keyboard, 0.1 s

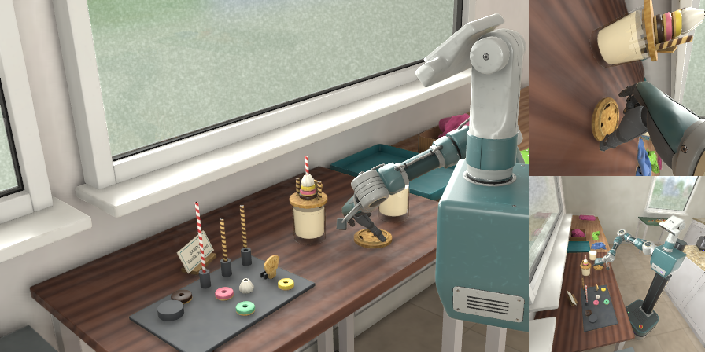R 220 781 1534, 42 86 30, -57 0 82, 69, tips 15 -10 124, 15 104 124, 6 44 75, -10 40 66, -21 40 59. Base. Camera 816, -2 37 93, 100 6 0

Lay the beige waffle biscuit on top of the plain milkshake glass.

> a1
